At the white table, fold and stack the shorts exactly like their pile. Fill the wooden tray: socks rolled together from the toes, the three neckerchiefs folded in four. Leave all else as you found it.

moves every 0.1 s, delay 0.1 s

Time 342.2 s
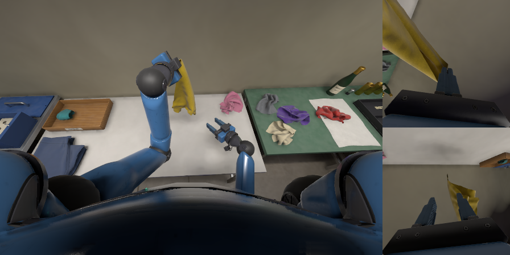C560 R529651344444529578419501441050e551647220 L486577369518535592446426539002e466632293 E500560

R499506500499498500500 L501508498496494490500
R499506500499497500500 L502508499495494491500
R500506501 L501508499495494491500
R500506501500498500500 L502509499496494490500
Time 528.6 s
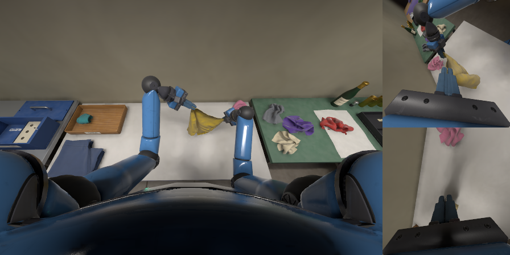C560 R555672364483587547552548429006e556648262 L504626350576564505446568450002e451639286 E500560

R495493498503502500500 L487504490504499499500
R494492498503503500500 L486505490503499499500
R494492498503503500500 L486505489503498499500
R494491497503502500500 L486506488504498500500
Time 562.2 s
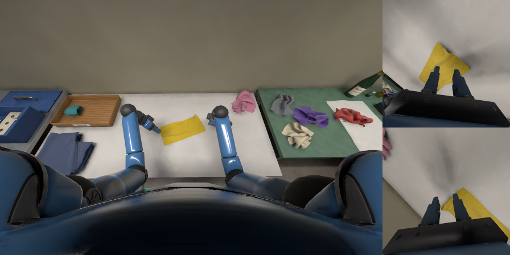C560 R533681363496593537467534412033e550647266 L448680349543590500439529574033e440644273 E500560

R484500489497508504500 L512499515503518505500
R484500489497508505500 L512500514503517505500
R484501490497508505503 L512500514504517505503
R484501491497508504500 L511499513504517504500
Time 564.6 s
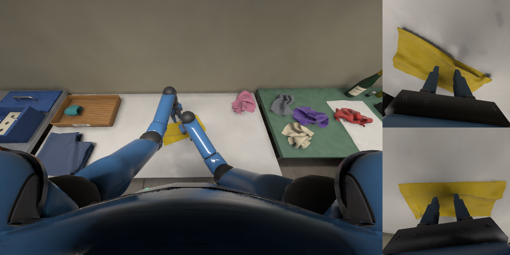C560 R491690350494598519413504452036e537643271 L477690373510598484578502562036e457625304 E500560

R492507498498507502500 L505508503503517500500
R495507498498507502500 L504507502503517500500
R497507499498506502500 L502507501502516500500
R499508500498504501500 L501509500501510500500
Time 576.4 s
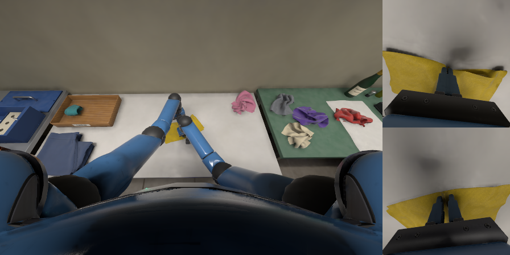C560 R489703349493598516407500462015e535643273 L479703374506599486593500538002e460622307 E500560

R500501500500500500508
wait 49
R500501500500500500507
hold
hold
hold
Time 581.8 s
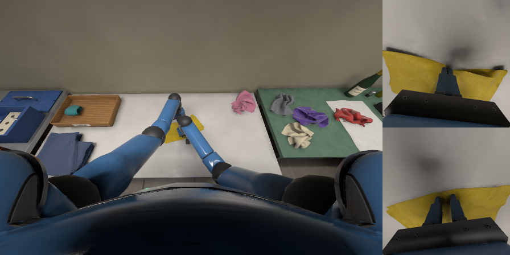C560 R489703349493598516407500462023e535643273 L479703374506599486593500538002e460622307 E500560

hold
hold
R500501500500500500508
hold
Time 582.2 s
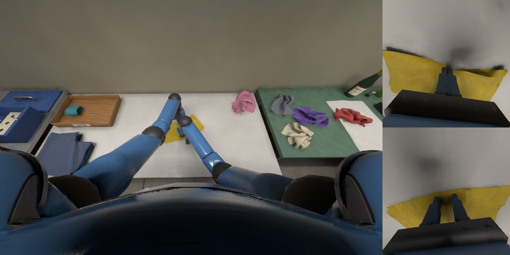C560 R489703349493598516407500462037e535643273 L479703374506599486593500538002e460622307 E500560

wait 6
R501500500
R501499500
R500497500
R500495500
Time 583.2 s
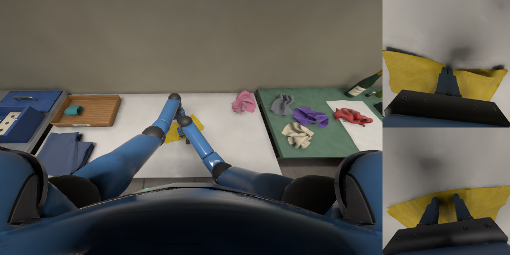C560 R489702349493598516407500462038e536643273 L479703374506599486593500538002e460622307 E500560

R500496499499500500500
R501498496497500499500
R502499495496500499500
R502499494496500498500
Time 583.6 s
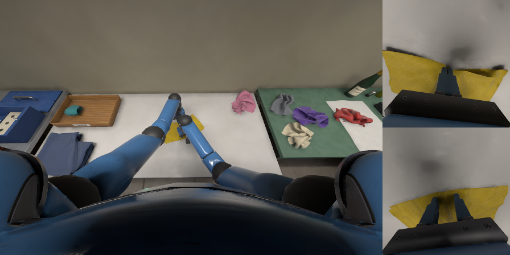C560 R489701348494599513407499462038e535642273 L479703374506599486593500538002e460622307 E500560

R503499495497500498500
R503499494496500498500
R502500494496500499500
R502500495496500499500
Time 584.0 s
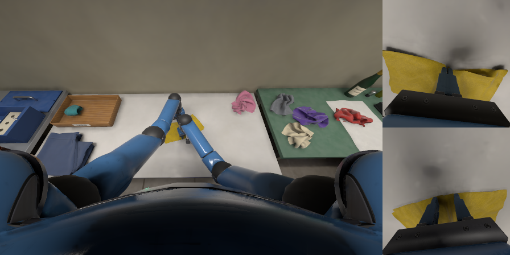C560 R490701345497600507407500462038e535642274 L479703374506599486593500538002e460622307 E500560

R503500494496500498500
R503499494496500498500
R501500495497500499500
hold
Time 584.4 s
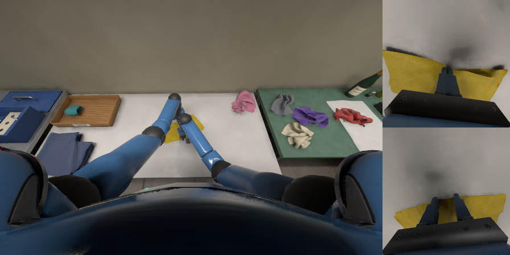C560 R491700343499600502407500462038e535642274 L479703374506599486593500538002e460622307 E500560

R500500500
hold
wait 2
R500501500499500499500
R500503500498500499500
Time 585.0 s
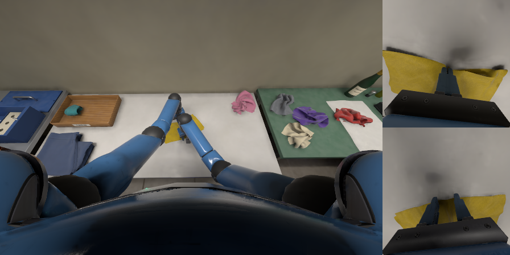C560 R492701343500600501407500462038e534641275 L479703374506599486593500538002e460622307 E500560

R500503500498500499500
R500503500498500499500
R500503500498500499500
R500503500498500500500
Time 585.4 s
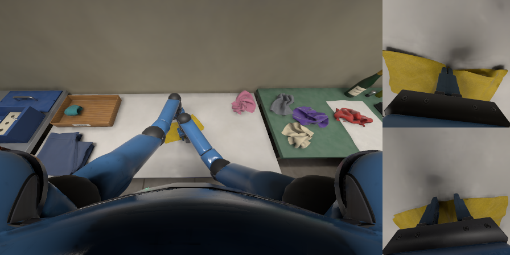C560 R491702343501600498407500462038e533641277 L479703374506599486593500538002e460622307 E500560

R500502500
R500502500
hold
R500501500
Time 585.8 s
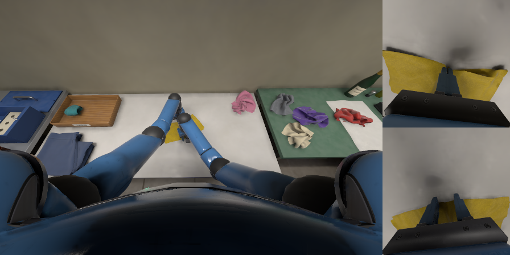C560 R491703343501600497407500462038e533640277 L479703374506599486593500538002e460622307 E500560

hold
R500501501
R499501502
R499501503
R499501503
R499501503
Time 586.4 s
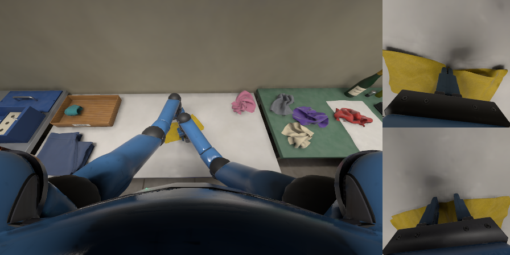C560 R491703344501600497407500462038e533640278 L479703374506599486593500538002e460622307 E500560

R499501503
R499501503
R499501503
R499501504
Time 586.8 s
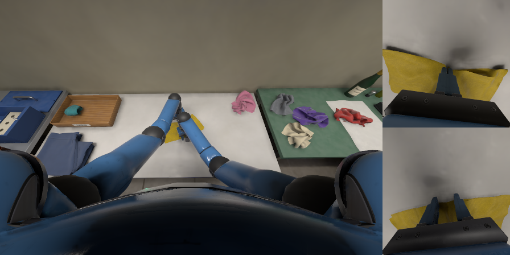C560 R491703345501600497407500462038e532639279 L479703374506599486593500538002e460622307 E500560

R499501504
R499501503
R499501503
R498501504
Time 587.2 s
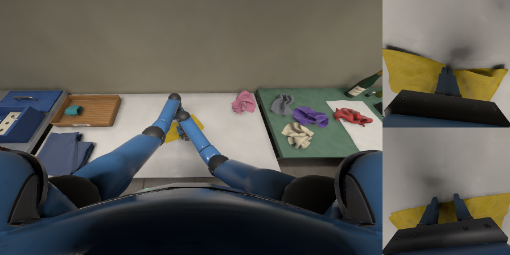C560 R490703346501600497407500462038e531638281 L479703374506599486593500538002e460622307 E500560

R498501504
R499501503
hold
R500501501
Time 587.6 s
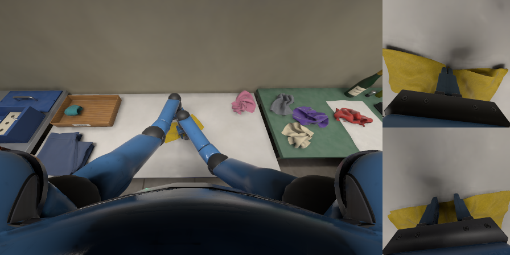C560 R490703347501600497407500462038e531638282 L479703374506599486593500538002e460622307 E500560

hold
hold
R500499500501500500500
R500498500502500501500
R500497500503500501500
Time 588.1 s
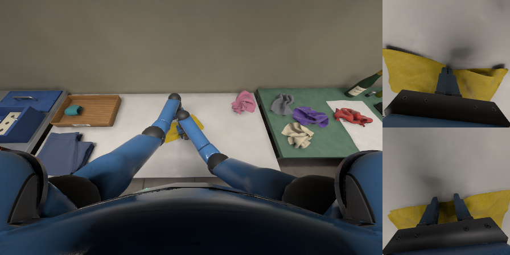C560 R490703347501600498407500462038e531638281 L479703374506599486593500538002e460622307 E500560

R501497500503500501500
R500497499503500501500
R500498500503500502500
R500499500503500502500
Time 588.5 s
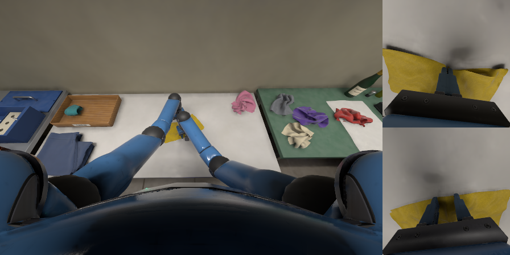C560 R490702347499600503407500462038e533640278 L479703374506599486593500538002e460622307 E500560

R500499500503500501500
R500498500504500501500
R500499499504500501497
R500499499503500501497
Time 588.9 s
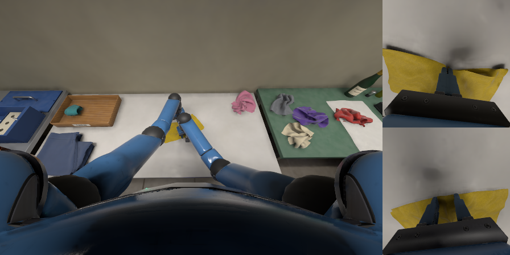C560 R490701347497600508407500462038e534642275 L479703374506599486593500538002e460622307 E500560

R500498500503500501500
R500499501502500501497
hold
hold
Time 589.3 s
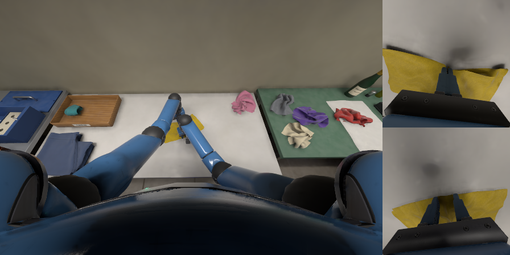C560 R490701347495599511407500462035e535642273 L479703374506599486593500538002e460622307 E500560

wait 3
R500501499
R500502499
R501503500
R501503500
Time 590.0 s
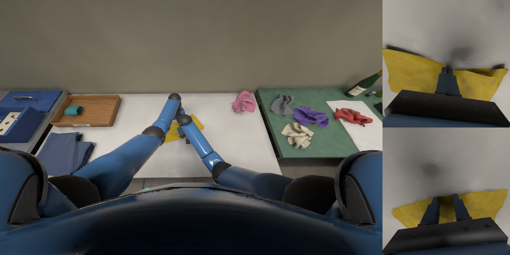C560 R490701347495599511407500462035e535642273 L479703374506599486593500538002e460622307 E500560

R500503499
R500503499
R500503500
hold
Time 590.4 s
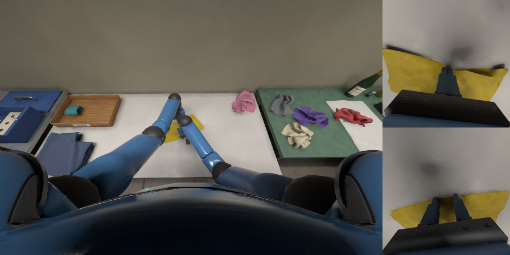C560 R490703347495599511407500462035e535642273 L479703374506599486593500538002e460622307 E500560

R500501500
R500502500
hold
hold
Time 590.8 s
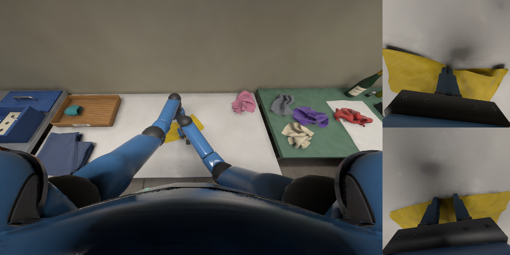C560 R490703347495599512407500462035e535642273 L479703374506599486593500538002e460622307 E500560

R500501500500500500496
hold
R500501500500500500496
hold
hold
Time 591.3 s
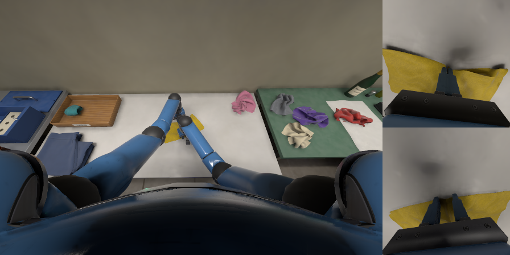C560 R490703347495599512407500462031e536642273 L479703374506599486593500538002e460622307 E500560

hold
R500501500499500500494
hold
R500501500500500500500
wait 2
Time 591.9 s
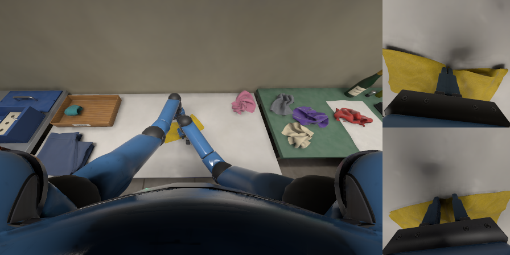C560 R490703347495599511407500462025e535642273 L479703374506599486593500538002e460622307 E500560

hold
R500501500500500500495
hold
hold
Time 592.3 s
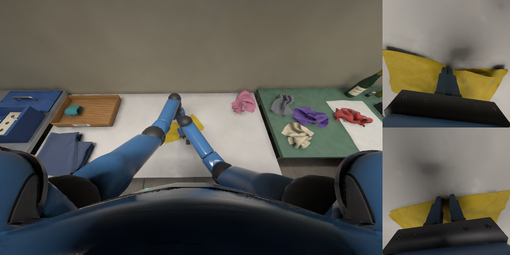C560 R490703347495599511407500462020e535642273 L479703374506599486593500538002e460622307 E500560

hold
R500501500500500500495
hold
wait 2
R501501500500500500494
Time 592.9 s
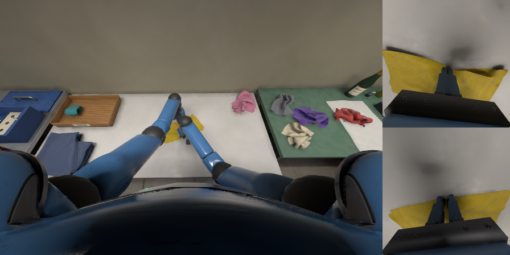C560 R490703347495599512407500462015e535642273 L479703374506599486593500538002e460622307 E500560

hold
R500501500
hold
R500501500499500500497
hold
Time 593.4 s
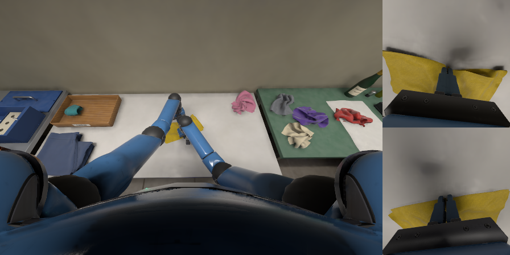C560 R490703347495599511407500462003e535642273 L479703374506599486593500538002e460622307 E500560

R500501500500500500505
R500501500500500500495
hold
hold
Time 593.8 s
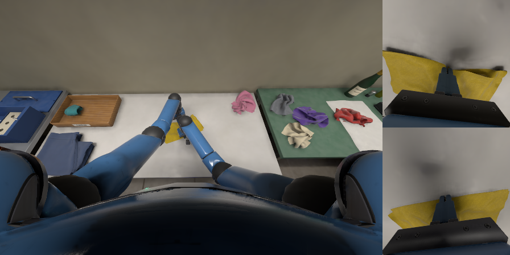C560 R490703347495599511407499462005e535642273 L479703374506599486593500538002e460622307 E500560

hold
hold
hold
hold
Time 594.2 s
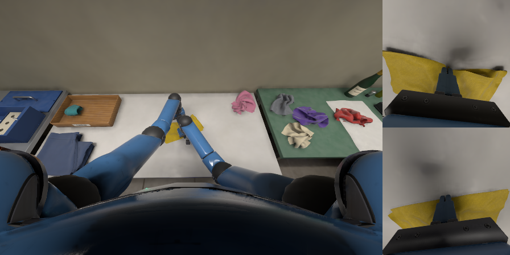C560 R490703347495599511407499462002e535642273 L479703374506599486593500538002e460622307 E500560

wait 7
R501499500501500500500 L500499500
R501497500 L500497500
R500495500501500500500 L500496500
R500493500501500500500 L499495500
R500493500 L499493500
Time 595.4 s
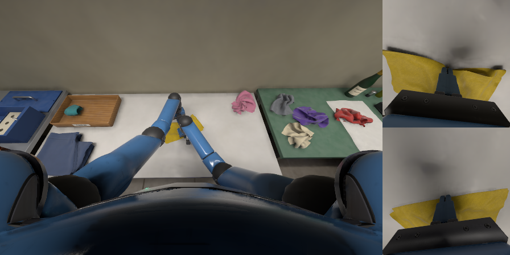C560 R490702347495599512407500462002e536643272 L479702374506599486593500538002e460623306 E500560

R500493500501500501500 L500493500
R500492500 L500494501
R500492500501500500500 L500493501
R500493500501500500500 L500493501
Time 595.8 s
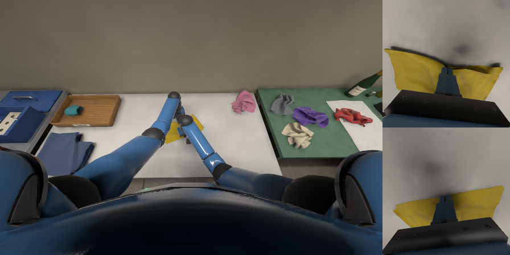C560 R490698347494599514407500462002e536643271 L479699374506599486593500538002e459623306 E500560

R500494499501500500500 L500494500
R500495499501500501500 L499495500
R500495500501500501500 L499496500
R500497500501500500500
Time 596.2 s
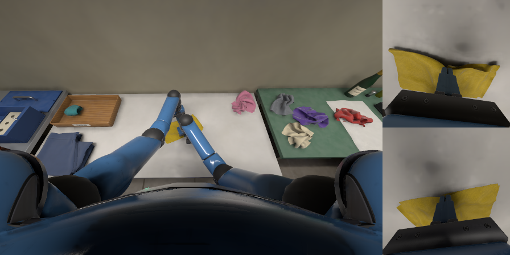C560 R490696347493599515407499462002e537644270 L478696374506599486593500538002e459624306 E500560

R500499500
hold
hold
R499499503503500501500
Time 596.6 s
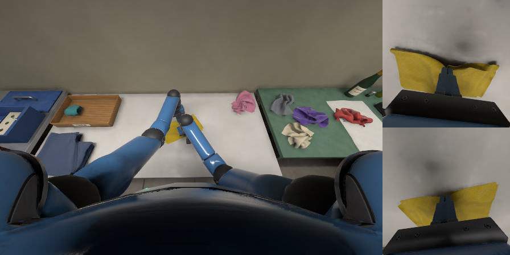C560 R490695347494599516407500462002e537644270 L478696375506599486593500538002e459623306 E500560

R497499506506500502500
R497499507506500503500
R497499507506500503500
R497499508507500503500
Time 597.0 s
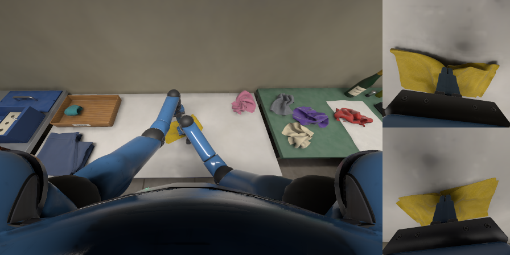C560 R489695350490597524407500462002e538644269 L478696375506599486593500538002e459623306 E500560

R497499508507500503500
R497499507507500503500
R497499507507500502500
R497499507506500502500
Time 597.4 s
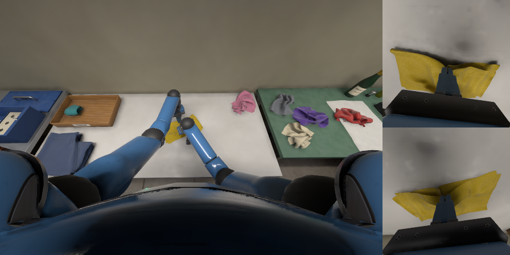C560 R487695353486593534407500462002e539645266 L478696375506599486593500538002e459623306 E500560

R497500507506500503500 L500501500
R498502505 L500504500
R499504503 L501505499
R500505502 L501506499
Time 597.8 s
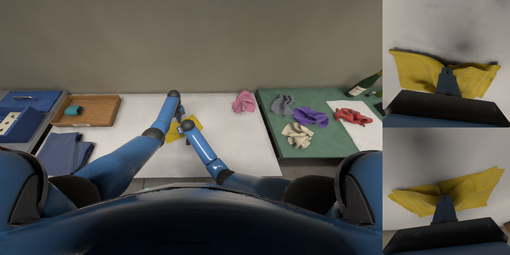C560 R486696355484591539407500462002e540645266 L479697375506599486593500538002e459623306 E500560

R500506501 L500507499
R499505501 L500506499
R499505501 L500506499
R500505501 L500506499
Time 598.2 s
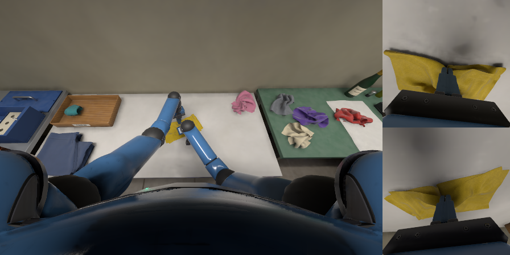C560 R486698356484591539407500462002e539645266 L479700374506599486593500538002e460623306 E500560

R500505501 L500505499
R499505501 L500504499
R499505501500500500510 L501503499
R500503500
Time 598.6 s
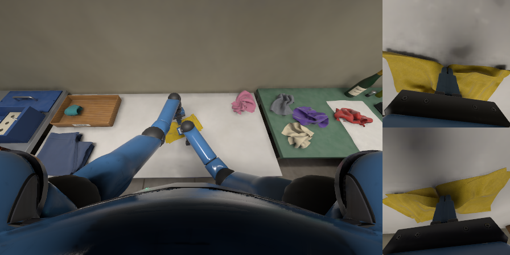C560 R486701357484591539407500462002e539645267 L479702374506599486593500538002e460622307 E500560

hold
L500500500
R500500500
hold
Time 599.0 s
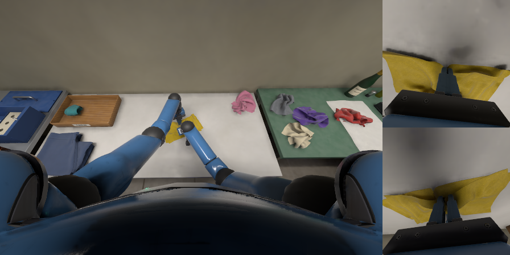C560 R486701356484591539407500462012e539645267 L479702374506599486593500538002e460622307 E500560

R500500500500500500512
hold
hold
hold
R500500500500500500512
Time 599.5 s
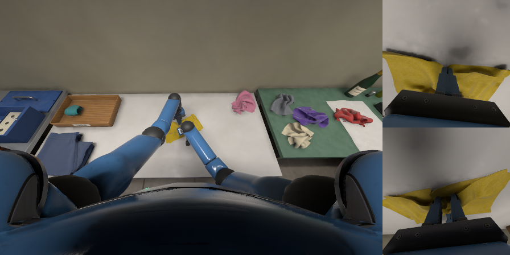C560 R486701357484591539407500462024e539645267 L479702374506599486593500538002e460622307 E500560

hold
hold
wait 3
R500499499
R501497498
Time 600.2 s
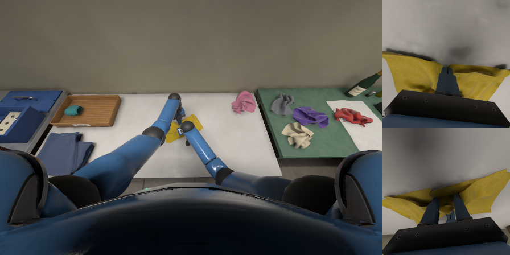C560 R486701357484591539407500462036e539645267 L479702374506599486593500538002e460622307 E500560

R501495497
R501493497
R501493497
R502496495498500499500
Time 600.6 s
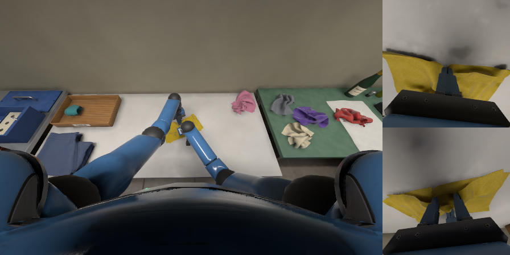C560 R487698355484591539407500462036e540646265 L479702374506599486593500538002e460622307 E500560

R503499493495500498500
R503500493494500497500
R503499493494500497500
R503500493494500498500
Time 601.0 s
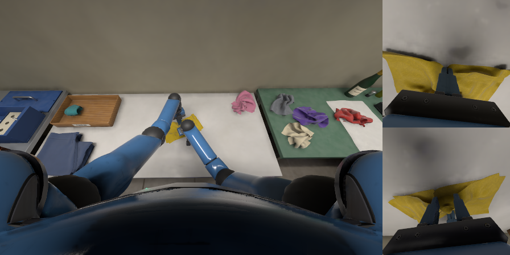C560 R488698352487594532407500462036e539645267 L479702374506599486593500538002e460622307 E500560

R503500493494500498500
R503500492493500497500
R503500492493500497500
R503500493494500498500
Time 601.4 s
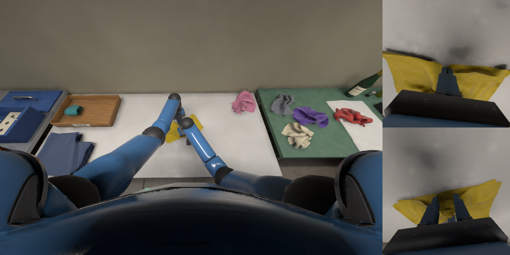C560 R489698349491597522407500462036e538644269 L479702374506599486593500538002e460622307 E500560

R503499493494500498500
R503499492494500497500
R503500493495500497500
R501500496497500499500
